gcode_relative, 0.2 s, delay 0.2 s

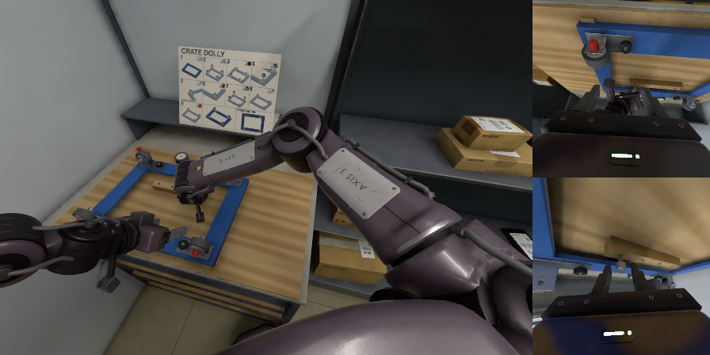R 661 55 71, 71 3 -70, -4 100 0, 36. L 458 129 171, 48 -40 -78, 61 80 -3, 76. Base. Camera 131 -25 642, 63 -23 -74, -34 -94 0

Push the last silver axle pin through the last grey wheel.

T1 G91 G1 X0.0 Y0.0 Z0.0 A0.0 B0.0 C0.0 S0.0
